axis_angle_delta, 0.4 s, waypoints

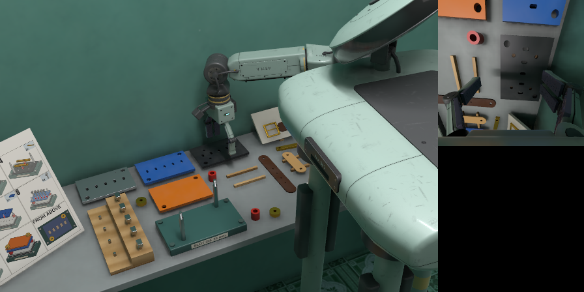R 697 158 840, -2 -1 -100, 98 19 -2, 109. Base. Camera -632 519 1774, 80 -21 -57, -29 -96 -5

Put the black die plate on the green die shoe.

position: 2.6 0.6 -4.3; rotation: 0.22 -0.42 -0.88 3.3
base: 0.0 0.0 0.0
